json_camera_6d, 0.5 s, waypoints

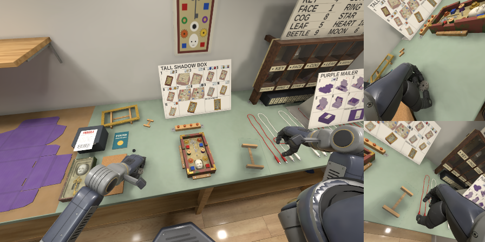R 391 103 553, 0 68 74, 3 -74 68, 24, tips 15 19 124, 15 74 125, 7 43 74, -10 40 66, -21 39 59. L -186 229 636, 0 67 75, -26 72 -64, 15, tips 17 -25 106, 17 -66 108, 6 -44 74, -10 -40 66, -21 -39 60. Base. Camera 619, 0 -68 -73
{"right": {"position": [0.391, 0.103, 0.553], "rotation": [-1.000, -0.023, 0.019, 0.030, -0.736, 0.676], "gripper": 0.024, "thumb": [0.015, 0.019, 0.124], "index": [0.015, 0.074, 0.125], "middle": [0.007, 0.043, 0.074], "ring": [-0.010, 0.040, 0.066], "little": [-0.021, 0.039, 0.059]}, "left": {"position": [-0.186, 0.229, 0.636], "rotation": [0.966, 0.190, -0.175, -0.259, 0.722, -0.642], "gripper": 0.015, "thumb": [0.017, -0.025, 0.106], "index": [0.017, -0.066, 0.108], "middle": [0.006, -0.044, 0.074], "ring": [-0.010, -0.040, 0.066], "little": [-0.021, -0.039, 0.060]}, "base": [0.000, 0.000, 0.000]}

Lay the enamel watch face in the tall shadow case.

{"right": {"position": [0.391, 0.103, 0.553], "rotation": [-1.000, -0.023, 0.019, 0.030, -0.736, 0.677], "gripper": 0.024, "thumb": [0.015, 0.020, 0.124], "index": [0.015, 0.073, 0.125], "middle": [0.007, 0.043, 0.074], "ring": [-0.010, 0.040, 0.066], "little": [-0.021, 0.039, 0.059]}, "left": {"position": [-0.187, 0.218, 0.624], "rotation": [0.966, 0.190, -0.175, -0.259, 0.721, -0.643], "gripper": 0.000, "thumb": [0.018, -0.029, 0.105], "index": [0.018, -0.061, 0.107], "middle": [0.006, -0.044, 0.069], "ring": [-0.010, -0.040, 0.061], "little": [-0.020, -0.040, 0.055]}, "base": [0.000, 0.000, 0.000]}
